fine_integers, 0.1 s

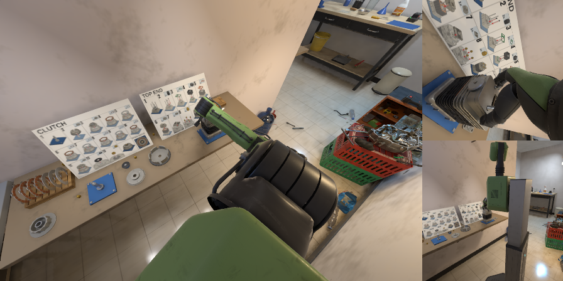R 490 -504 185, -16 -56 -81, 97 -26 -1, 75, tips 17 4 124, 25 93 125, 7 93 125, -11 43 56. Base. Head -49 54. Camera 98 -55 750, 38 -44 -81, -75 -66 0
49048,-50379,18540,21266,16358,-6989,7470,1676,351,12430,2454,9328,12509,698,9316,12521,-1069,4298,5591,0,0,0,-8496,9495

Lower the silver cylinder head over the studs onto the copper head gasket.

48967,-50237,18499,21287,16371,-7011,8453,1630,-441,12325,2455,10083,12508,700,10070,12520,-1071,4199,5787,4,0,0,-8480,9496
